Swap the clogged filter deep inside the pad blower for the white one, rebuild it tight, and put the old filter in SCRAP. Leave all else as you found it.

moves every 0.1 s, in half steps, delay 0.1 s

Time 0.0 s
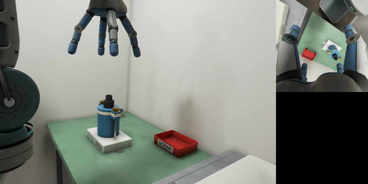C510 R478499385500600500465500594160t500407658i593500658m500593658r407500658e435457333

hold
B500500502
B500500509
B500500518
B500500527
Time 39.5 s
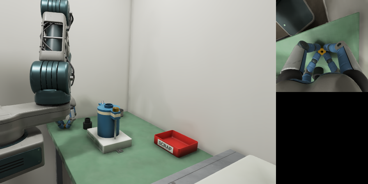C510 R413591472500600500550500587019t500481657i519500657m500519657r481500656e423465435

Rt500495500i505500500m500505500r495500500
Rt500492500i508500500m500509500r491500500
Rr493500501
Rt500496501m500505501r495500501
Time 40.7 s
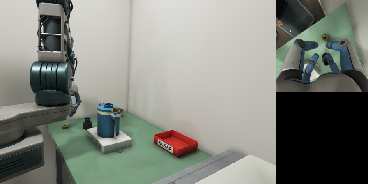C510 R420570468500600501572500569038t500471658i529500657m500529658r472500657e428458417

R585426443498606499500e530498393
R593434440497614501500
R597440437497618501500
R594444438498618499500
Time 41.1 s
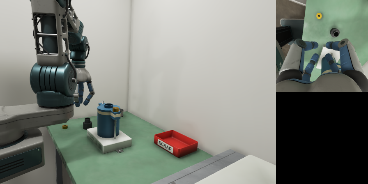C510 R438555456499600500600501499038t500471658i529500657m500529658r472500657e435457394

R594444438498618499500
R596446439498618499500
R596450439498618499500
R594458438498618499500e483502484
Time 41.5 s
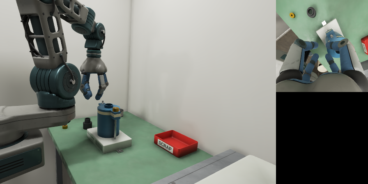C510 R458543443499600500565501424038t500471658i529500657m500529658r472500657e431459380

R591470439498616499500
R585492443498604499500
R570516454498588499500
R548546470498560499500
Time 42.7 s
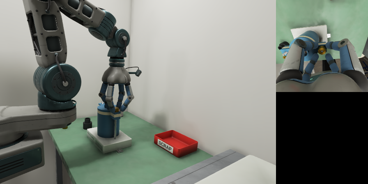C510 R481552428500600500470500405038t500471658i529500657m500529658r472500657e432458384

hold
Rt500506499i490500500m500494499r507500500
Rt500501499m500499499r505500500
Rt500509496i490500495m500487494r511500495
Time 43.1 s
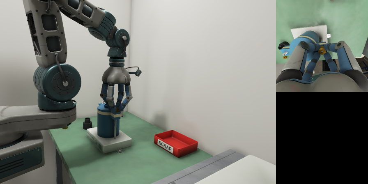C510 R481552428500600500470500405022t500480658i520500658m500521658r479500658e432458384

Rt500520489i474500484m500471483r527500483
Rt500530481i461500470m500458469r541500469
Rt500531479i458500466m500456465r543500465
R500500500500486500500r542500466
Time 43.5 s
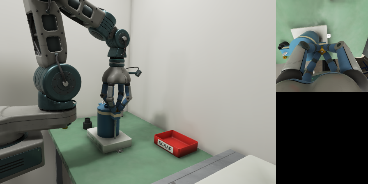C510 R481552428500600500470500405017t500483656i518500656m500518657r482500657e432458384

R500500500500464500500
R501500498500432500500m500456465e514498482
R501500498500404500500r542500465
R501498498502390501500
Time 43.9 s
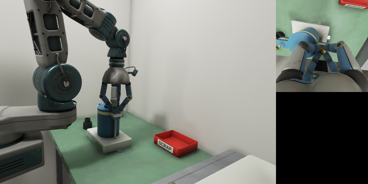C510 R481552428500600499505499400016t500483656i518500656m500518657r482500657e434458383

R500498500502386501500
R500500500500384500500
R500498500500384500500
R501498498500384500500
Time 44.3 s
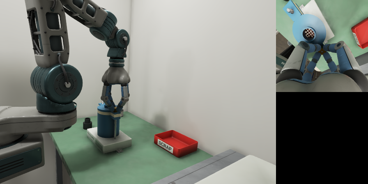C510 R481552428500600500577500437016t500483656i518500656m500518657r482500657e437457379

R501500498500384500500
R500500500500386500500e519498486
R500498500499386502500
R500498500499384502500
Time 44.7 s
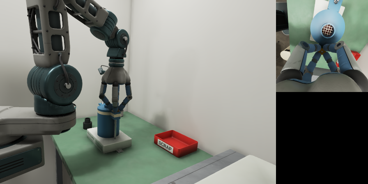C510 R481552428500600500599500515016t500483656i518500656m500518657r482500656e440457377

R500500500500384500500
R500500500500384500500
R500498500500384500500
R500498500500384500500
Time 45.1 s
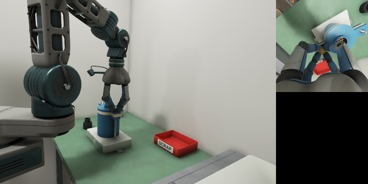C510 R481552428500600500563500578016t500483656i518500656m500518657r482500656e443457375

R500500500500384500500
R500500500500384500500
R500498500500384500500
R500500500498386499500
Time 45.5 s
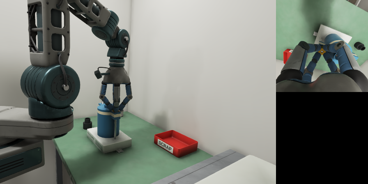C510 R481552428500600500473499596016t500483656i518500656m500518657r482500656e444457374

R500500500498386499500
R500498500500384500500
R500498500500384500500
R500500500500384500500
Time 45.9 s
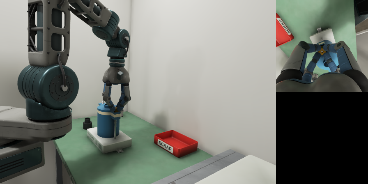C510 R481552428500600500410500544016t500483656i518500656m500518657r482500656e445457373

R500500500500384500500
R500498500501398498500
R500500500501422498500t500529481i458500466
R500500500500452500500
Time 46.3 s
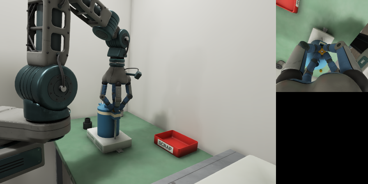C510 R481552428500600500405500469016t500483656i518500656m500518657r482500656e446457373

R500500500500480500500
hold
hold
Rt500521488i468500478m500467478r532500478
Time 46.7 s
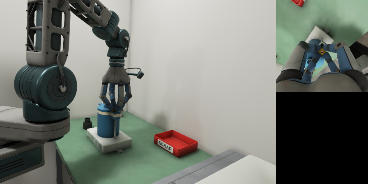C510 R481552428500600500411500455016t500483656i518500656m500518657r482500656e446457373

R500498500500506500500t500506497i490500495m500490495r510500495
R500498500500526500500t500499500i501500500m500501500r499500500
R500500500500550500500t500497500i503500500m500503500r497500500
R500500500500582500500t500495500i505500500m500505500r495500500
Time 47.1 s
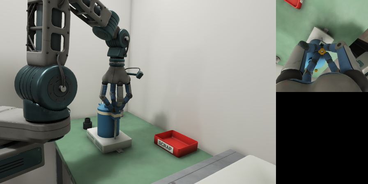C510 R481552428500600500406500467020t500481657i520500657m500520657r480500657e446457373

R500500500500606500500t500490500i509500500m500509500r491500500
R500500500500618500500e501500498
R500500500500622500500t500495500m500505500
R501500498500622500500
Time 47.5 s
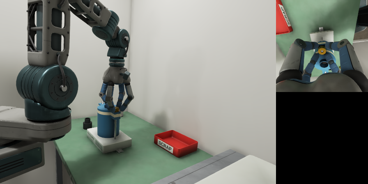C510 R481552428500600500409500542038t500471657i528500657m500528657r472500657e446457373

R499500502500622500500
R499500502500622500500
R500500500500622500500
R500500500500620500500
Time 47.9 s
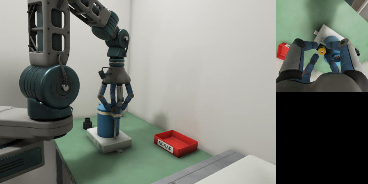C510 R481552428500600500475500597039t500471657i529500657m500529657r471500657e445457373

R500500500500620500500
R500500500500622500500
R500500500500622500500e497500503
R500500500502620501500
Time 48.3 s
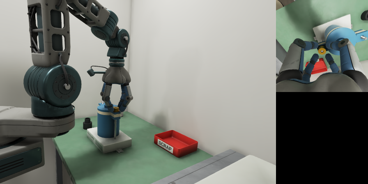C510 R481552428500600500559500580039t500471657i529500657m500529657r471500657e443457375

R501500498502620501500
R500500500500622500500
R499500502500622500500
R500500500500622500500
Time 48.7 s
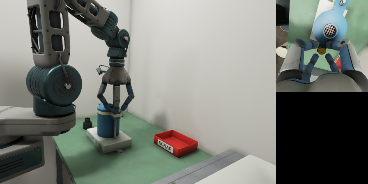C510 R481552428500600500599500516039t500471657i529500657m500529657r471500657e441457376

R500498500500622500500t500504500i495500500m500495500r505500500
R498500499500620500500t500510500i489500500m500489500r511500500
R500500500500616500500t500510500m500489500r511500500
R500500500500596500500t500501500i498500499m500498499r502500499e490500509
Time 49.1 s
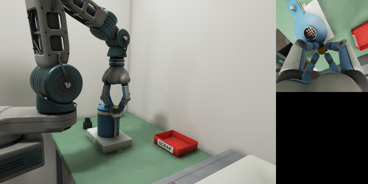C510 R481552428500600500567500426027t500477657i523500657m500523657r477500657e438457379

R500500500500566500500t500504498i493500496m500492496r508500496
R500500500500514500500t500508496i486500493m500485493r514500493
R500500500500464500500t500511495i483500492m500482492r518500492
R500498500500418500500m500484492r516500492
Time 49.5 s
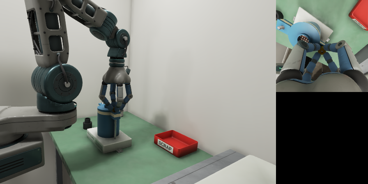C510 R481552428500600500541500409020t500480656i520500656m500519656r481500656e436457380

R500498500500392500500
R500498500500380500500
R500498500500378500500
R500498500500378500500
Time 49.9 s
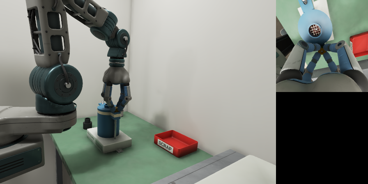C510 R481552428500600500593500463019t500480656i519500656m500518656r481500656e439457378

R500498500500378500500
R500498500500378500500
R500498500500378500500
R500498500500378500500
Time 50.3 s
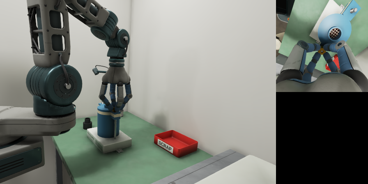C510 R481552428500600500592500539019t500480656i519500656m500518656r481500656e441457376

R500498500499380502500
R500498500499380502500
R498498499500378500500
R498498499500378500500
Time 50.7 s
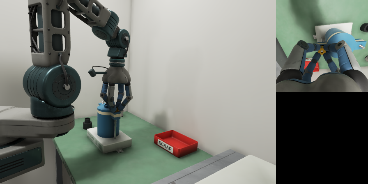C510 R481552428500600500517500598019t500480656i519500656m500518656r481500656e443457375

R500498500500378500500
R501498498500378500500
R501498498500378500500
R500498500500380500500
